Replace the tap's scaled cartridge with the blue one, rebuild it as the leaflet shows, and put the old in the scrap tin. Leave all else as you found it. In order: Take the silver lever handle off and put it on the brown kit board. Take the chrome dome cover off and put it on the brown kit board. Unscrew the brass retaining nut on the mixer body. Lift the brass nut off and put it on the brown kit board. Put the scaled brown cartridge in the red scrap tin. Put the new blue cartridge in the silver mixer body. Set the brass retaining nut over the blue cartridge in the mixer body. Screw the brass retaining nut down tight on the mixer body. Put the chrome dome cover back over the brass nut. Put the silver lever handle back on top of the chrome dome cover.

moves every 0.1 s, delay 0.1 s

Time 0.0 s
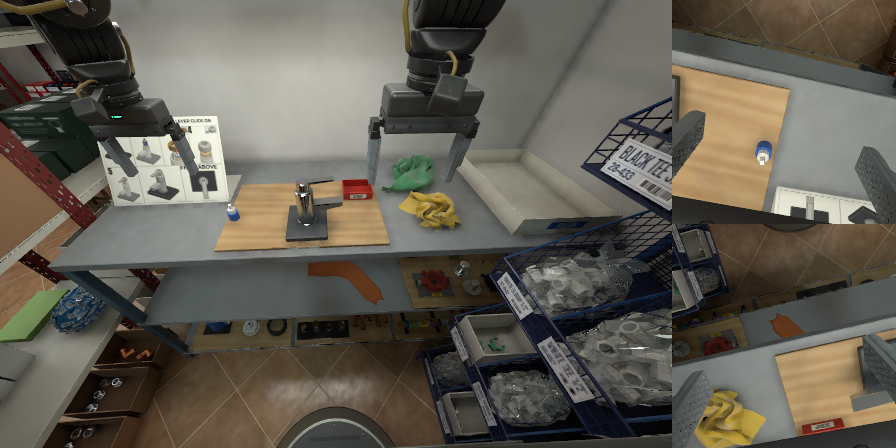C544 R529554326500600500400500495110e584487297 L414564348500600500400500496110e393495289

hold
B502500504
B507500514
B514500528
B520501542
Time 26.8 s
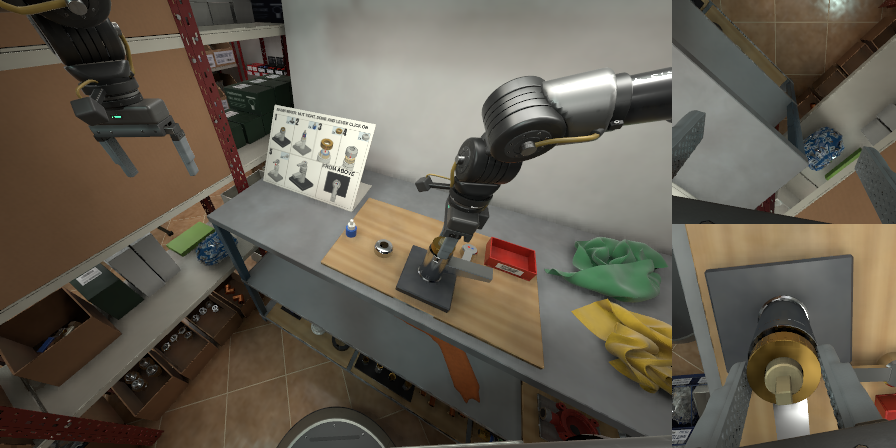C544 R562604333500600500516500599049e611510305 L413564347500600500400500496110e393495289

R500499500500442500500
R500499500500441500500
R500500500500454500500
R500500500500476500500
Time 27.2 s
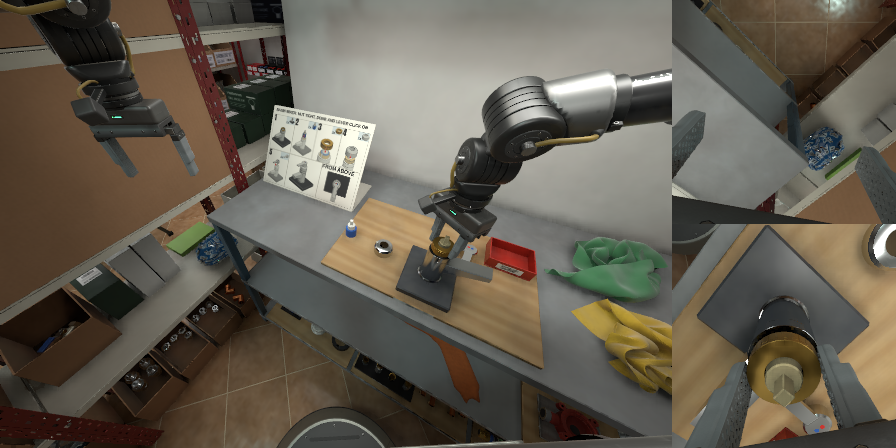C544 R562604333500600500443500582049e612511305 L413564347500600500400500496110e393495289

hold
R500500500500499500500
hold
R500500500500500500514
R500500500500500500509
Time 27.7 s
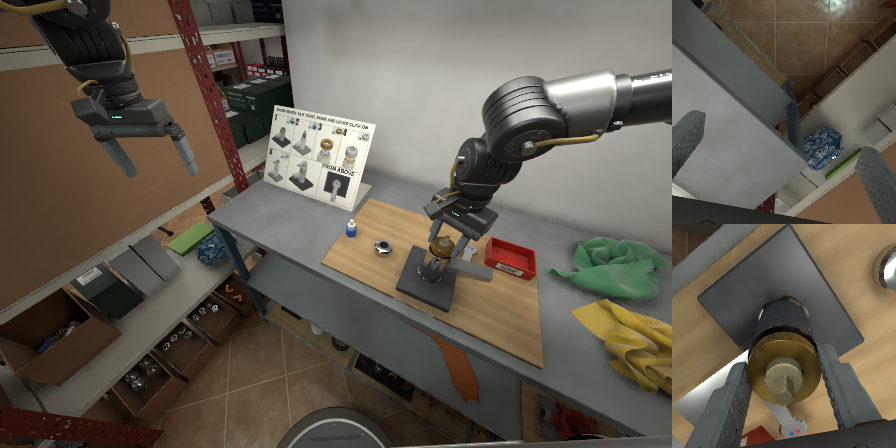C544 R562604333500600500438500578049e612511305 L413564347500600500400500496110e393495289

hold
hold
hold
hold
R500499499500503500500
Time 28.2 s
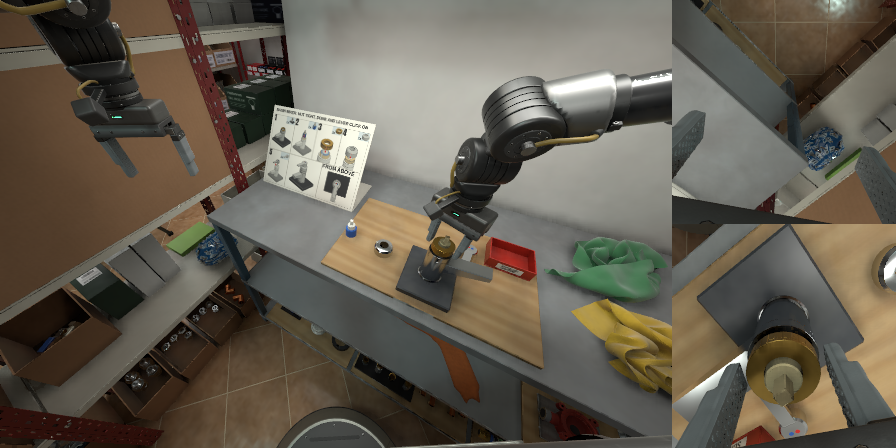C544 R562604333500600500438500578058e612511305 L413564347500600500400500496110e393495289

R500499499500522500500e499498499
R500500500500542500500
R500500500500553500500
R500500500500556500500
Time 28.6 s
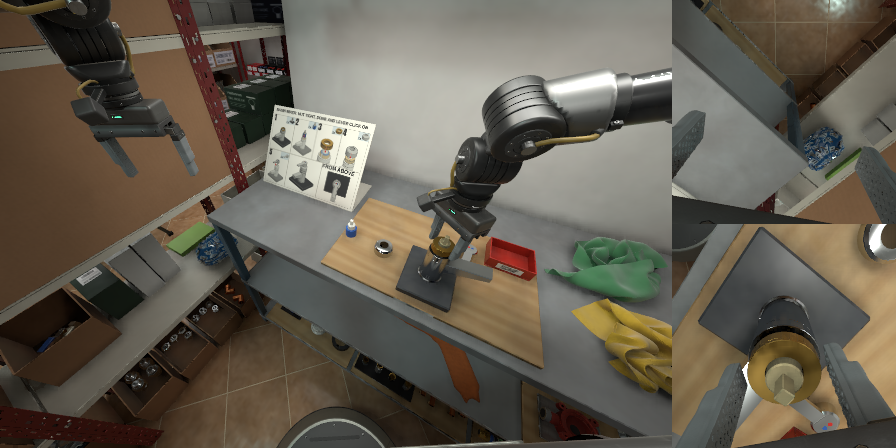C544 R562604333500600500471500596058e611510305 L413564347500600500400500496110e393495289

R500500500500556500500e500502501
R500500500500556500500
R500500500500556500500
R500500500500556500500e502503501
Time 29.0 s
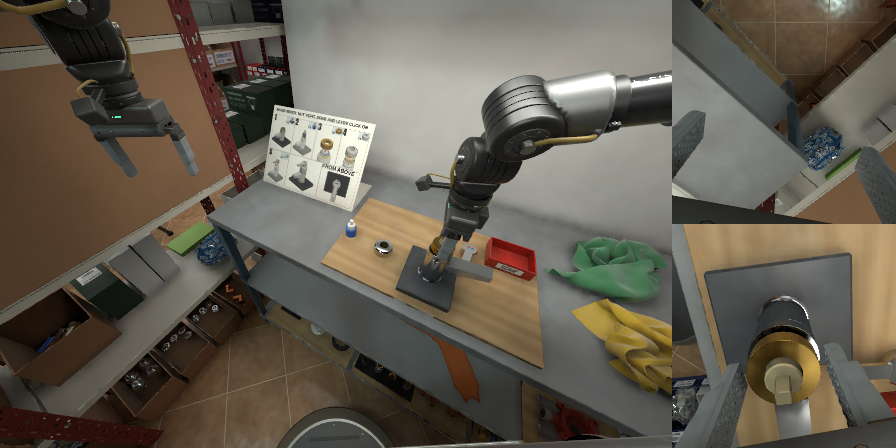C544 R562603333500600500548500588058e612512305 L413564347500600500400500496110e393495289

R500500500500556500500
R500500500500556500500
R500500499500555500500e501503500
R500500500500555500500
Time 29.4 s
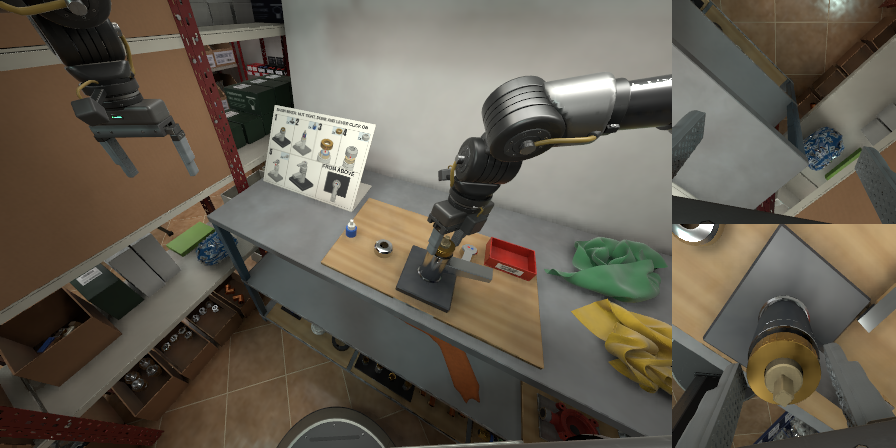C544 R562604333500600500598500520058e613514306 L413564347500600500400500496110e393495289

R500500500500556500500
R500500500500556499500e500502502
R500500499500556499500
R500500500500556500500
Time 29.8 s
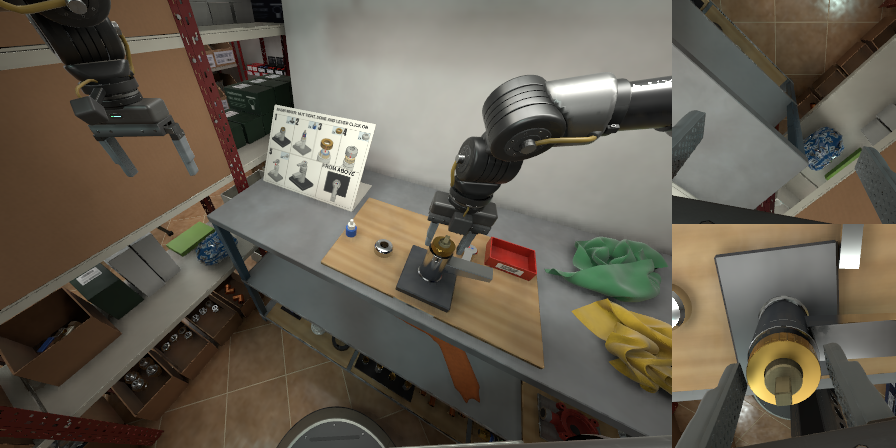C544 R562604333500600500583500445058e613515306 L413564347500600500400500496110e393495289

R500500500500556500500e502502500
R500500500500556500500
R500499499500555500500
R500500499500556500500e498494498
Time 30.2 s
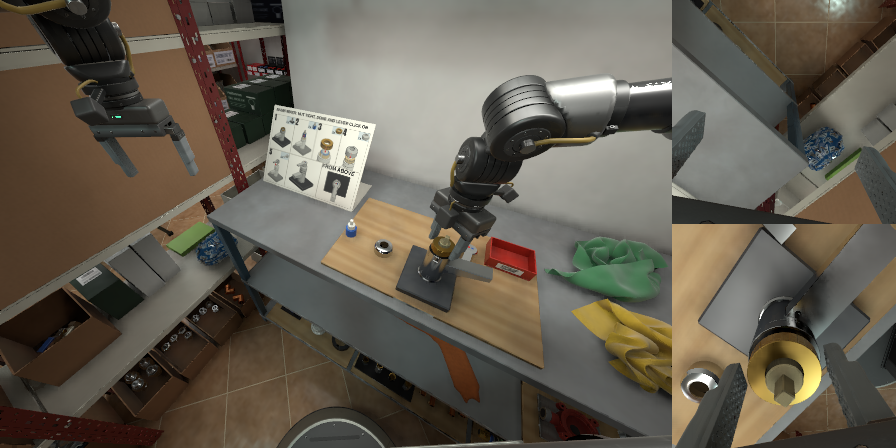C544 R562604333500600500529500404058e614516306 L413564347500600500400500496110e393495289

R500500500500556500500
R499499500500556500500e497495499
R500500500500555500500
R500500500500552500500
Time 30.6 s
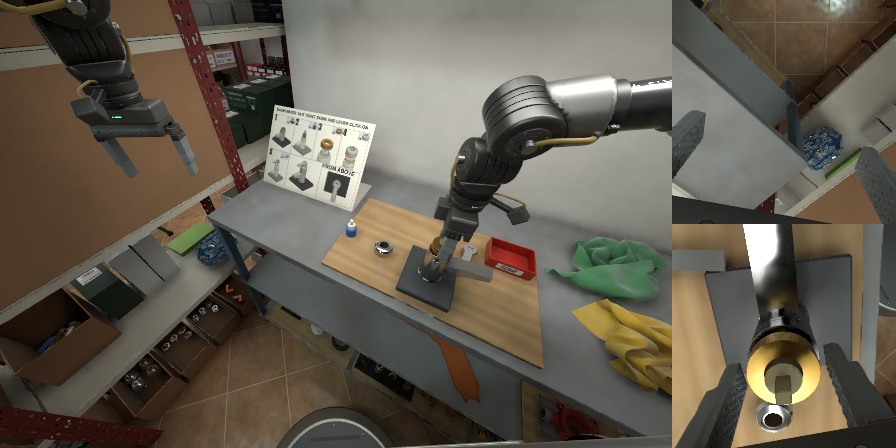C544 R562603333500600500445500416058e613515306 L413564347500600500400500496110e393495289

R500500500500534500500
hold
hold
R500500499500500500479
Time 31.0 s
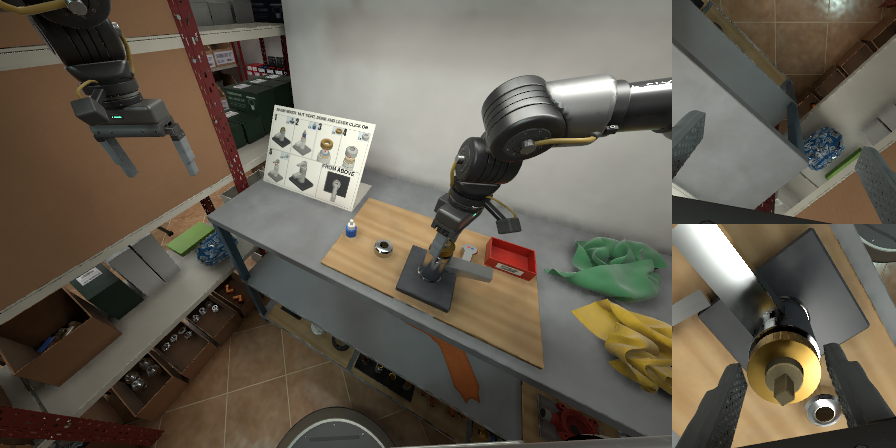C544 R562604333500600500423500437058e614516306 L413564347500600500400500496110e393495289

hold
hold
hold
R500500500500496500500
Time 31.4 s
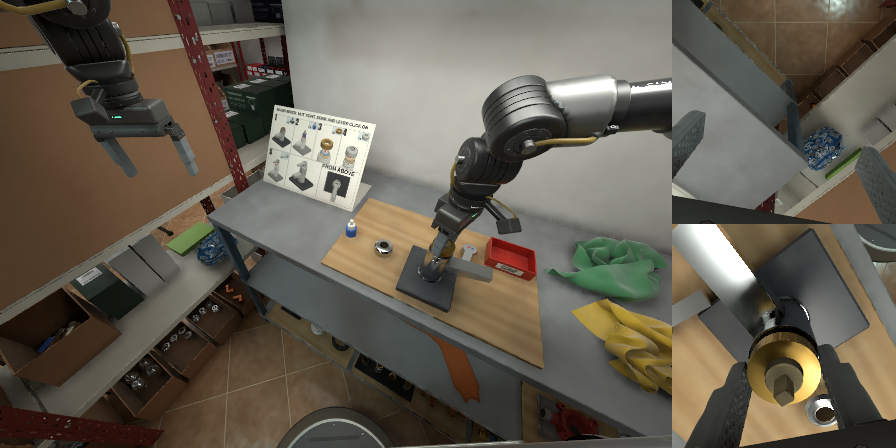C544 R562604333500600500423500437049e614516306 L413564347500600500400500496110e393495289

R500500500500477500500e499497499
R500500500500456500500
R500500500499444500500
R500500500499442500500e498495498
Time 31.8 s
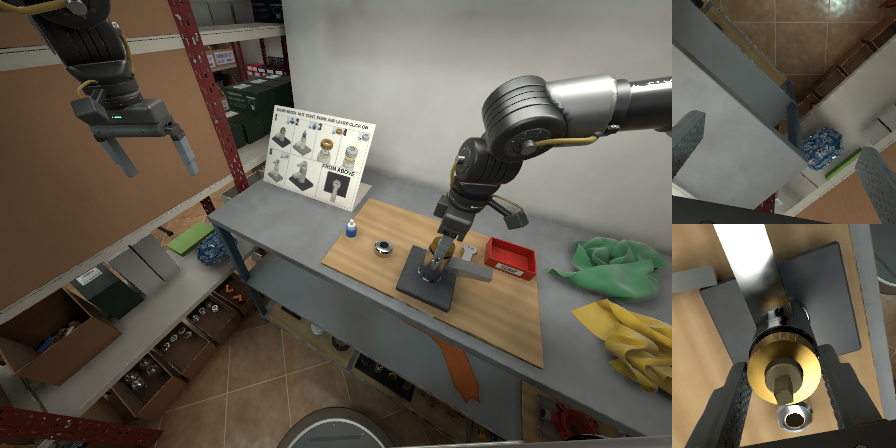C544 R562604333500600500453500412049e613515306 L413564347500600500400500496110e393495289

R500500500500442500500
R500500500500442500500
R500500500499441500500e498495499
R500500500499441500500
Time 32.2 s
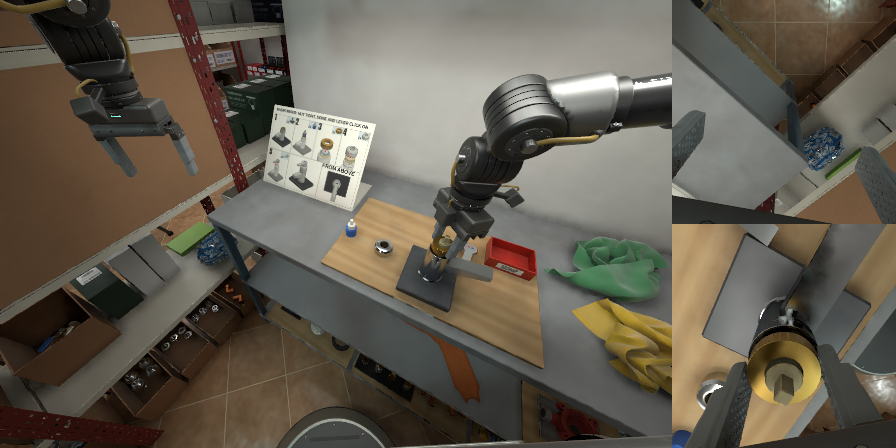C544 R562603333500600500542500409049e613513305 L413564347500600500400500496110e393495289

R500500500500441500500
R500500500500441500500
R500500500500442500500e497495499
R500500500500441500500
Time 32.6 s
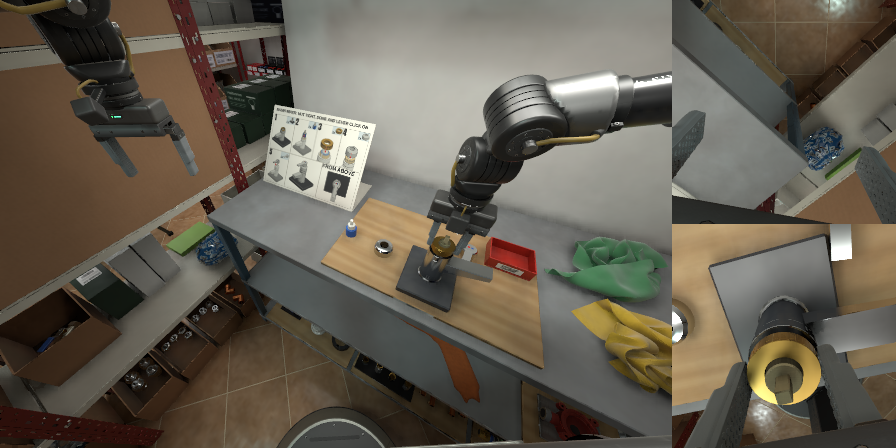C544 R562603333500600500591500459049e613512305 L413564347500600500400500496110e393495289

R500500500500441500500
R500500500500441500500
R500500500500441500500e497495498
R500500500500441500500
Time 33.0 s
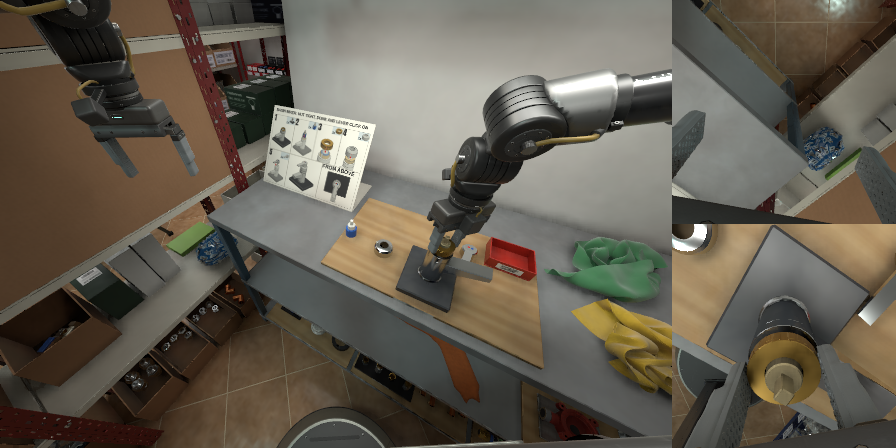C544 R562603333500600500588500548049e611510305 L413564347500600500400500496110e393495289

R500500500500441500500
R500500500500442500500
R500500500500441500500e502504502
R500500500500442500500
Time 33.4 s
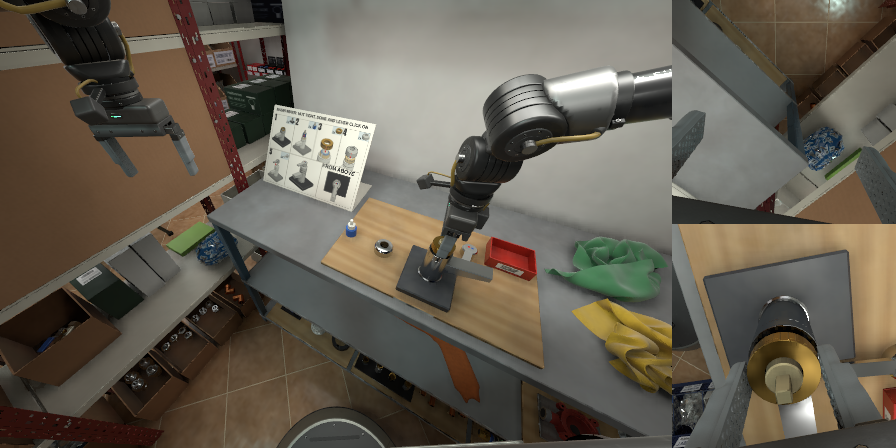C544 R562603333500600500524500597049e611510304 L413564347500600500400500496110e393495289

R500500500500441500500
R500500500500441500500
R500500500500441500500e498496498
R500500500500445500500
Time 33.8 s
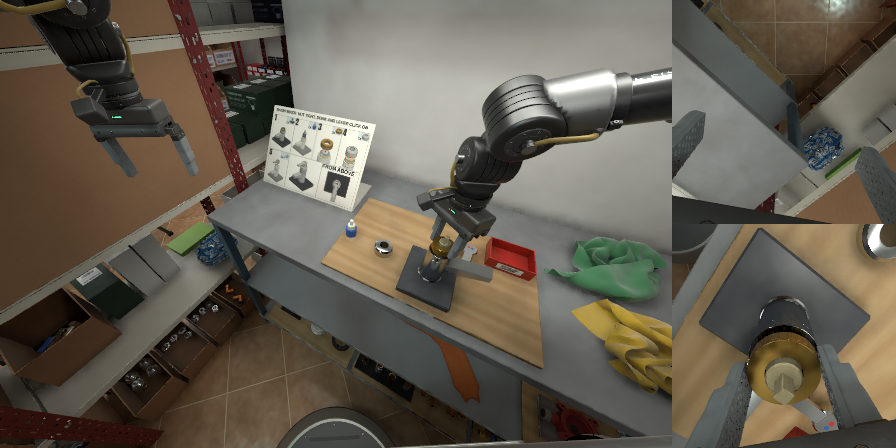C544 R562603333500600500454500589049e611510305 L413564347500600500400500496110e393495289

R500500500500464500500
hold
hold
hold
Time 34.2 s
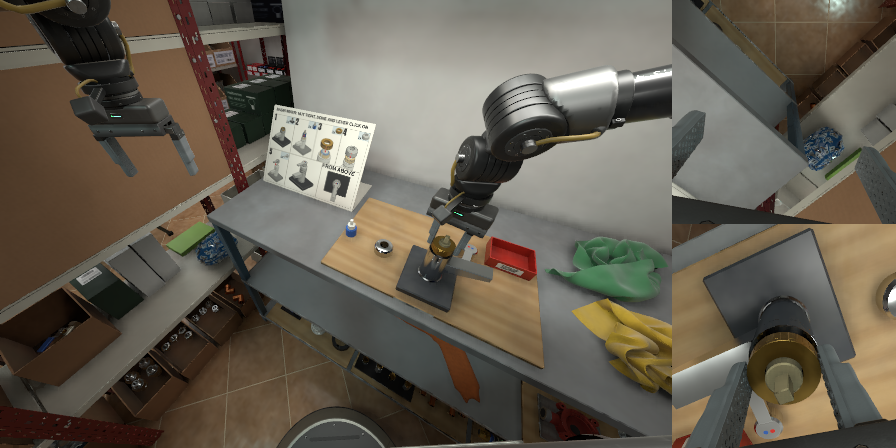C544 R562603333500600500422500563049e611509304 L413564347500600500400500496110e393495289

R500500500500500500514
R500500500500500500509
hold
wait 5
R500500500500512500500
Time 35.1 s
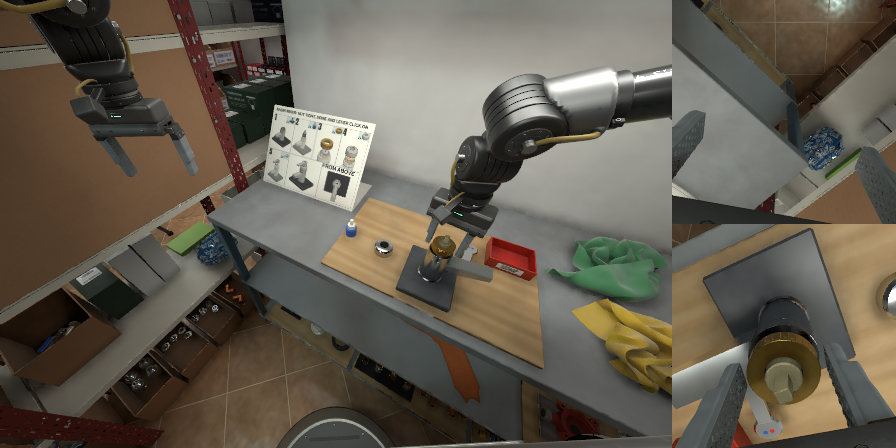C544 R562603333500600500422500563058e611509304 L413564347500600500400500496110e393495289

R500500500500532500500
R500500500500549500500e502502501
R500500500500555500500
R500500499500556500500
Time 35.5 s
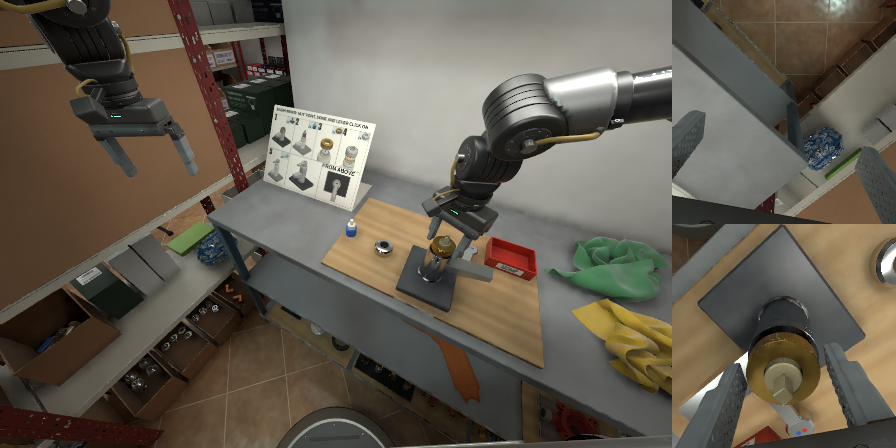C544 R562603333500600500451500587058e611510305 L413564347500600500400500496110e393495289

R500500499500555500500e502503500
R500500500500556500500
R500500500500556500500
R500500500500556500500e501502501
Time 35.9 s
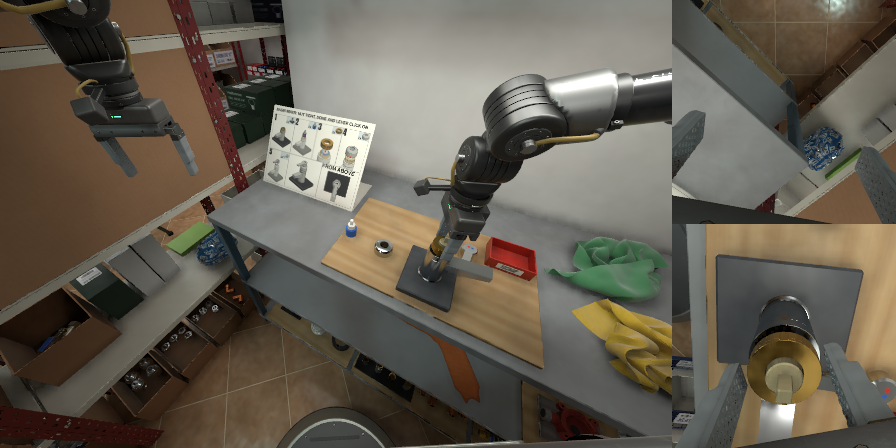C544 R562603333500600500527500596058e612511305 L413564347500600500400500496110e393495289

R500500500500556499500
R500499500500556499500
R500500500500556500500
R500500500501556500500e502502500
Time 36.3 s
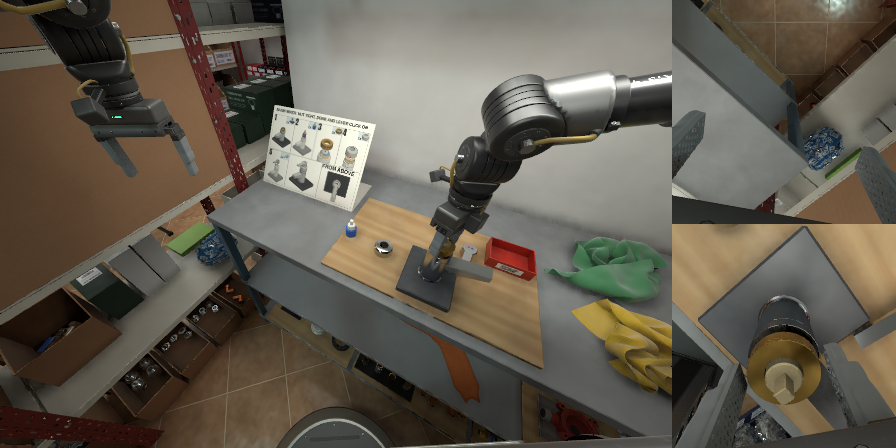C544 R562603333500600500591500541058e613513306 L413564347500600500400500496110e393495289

R500500500501556500500
R500499499500556500500
R500500499500556500500
R500500500500556500500e500502501
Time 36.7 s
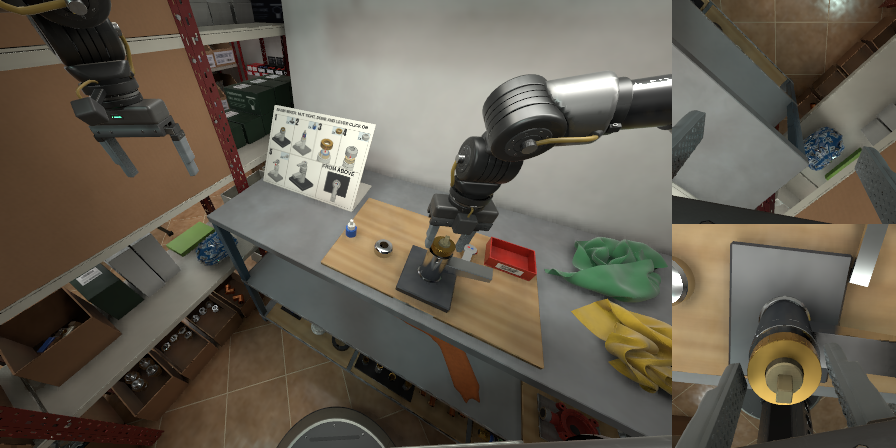C544 R562603333500600500597500474058e613514306 L413564347500600500400500496110e393495289

R500500500500556500500
R500500500500556500500
R500500499500556500500e500502501
R500500500500555500500
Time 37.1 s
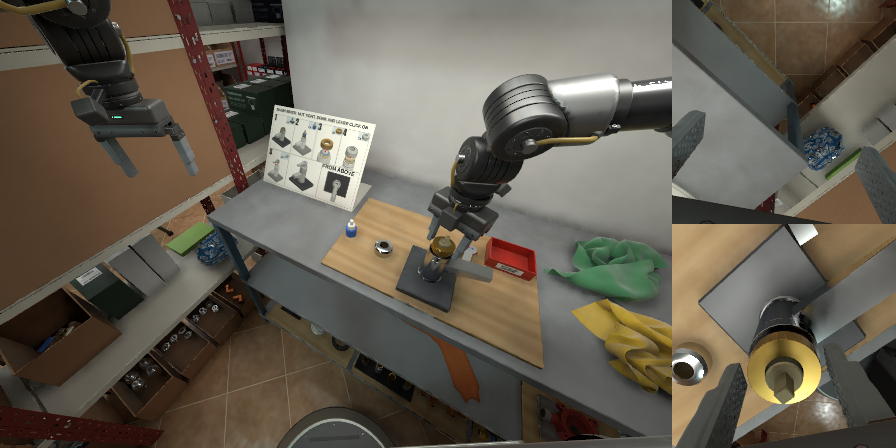C544 R562603333500600500550500413058e614516306 L413564347500600500400500496110e393495289

R500500500500555500500e499497499
R500500500500556500500e497493498
R500499500500556500500
R500500499500544500500
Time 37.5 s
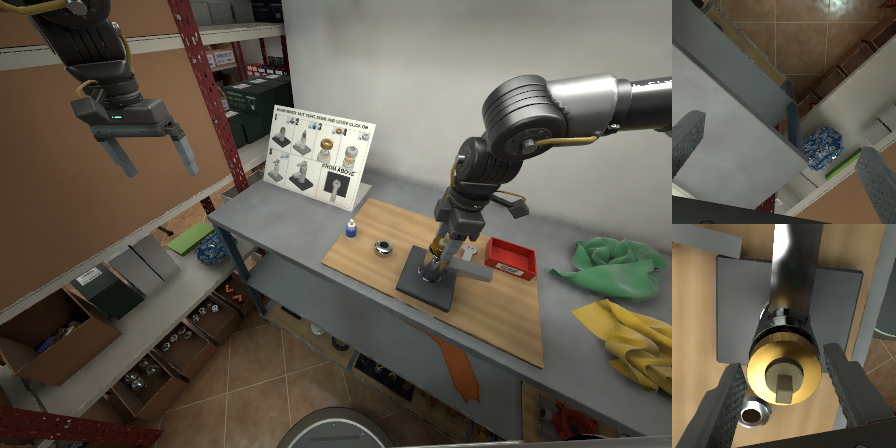C544 R562603333500600500465501406058e613514306 L413564347500600500400500496110e393495289

R500500499500523500500e500500500
R500500500
hold
R500500500499500501479
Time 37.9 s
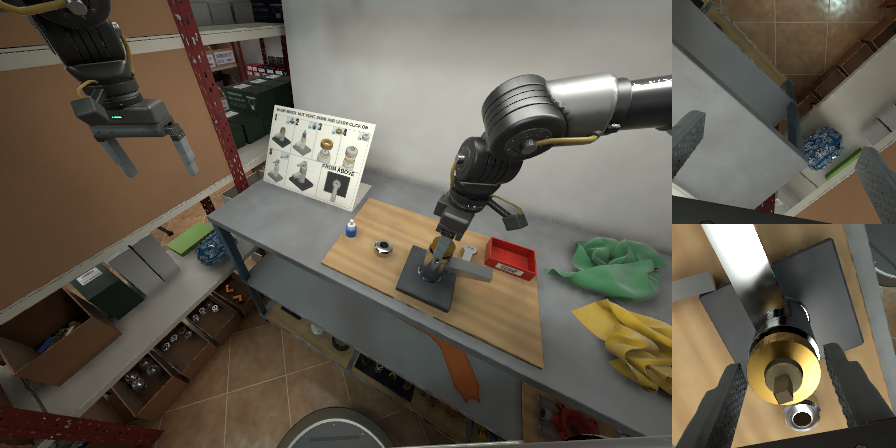C544 R562603333500600500438501421058e613514306 L413564347500600500400500496110e393495289

hold
R500500500500500500500
hold
hold
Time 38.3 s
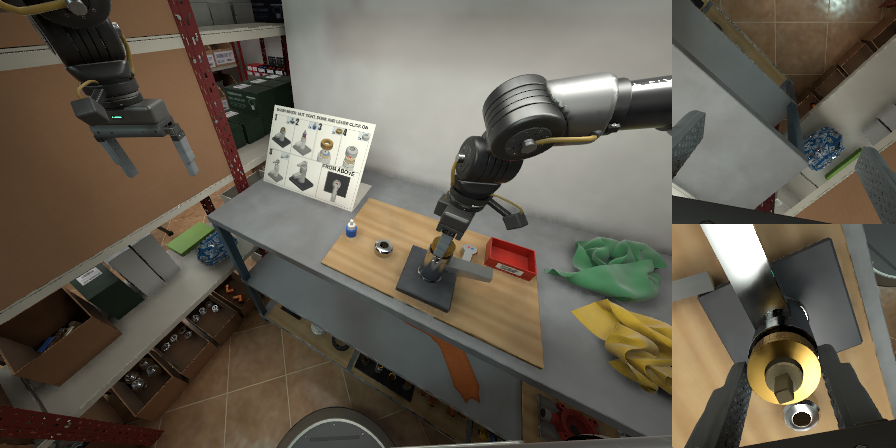C544 R562603333500600500438500421049e613515306 L413564347500600500400500496110e393495289

hold
R500500500500487500500
R500500500500466500500
R500499500500449500500e498495498
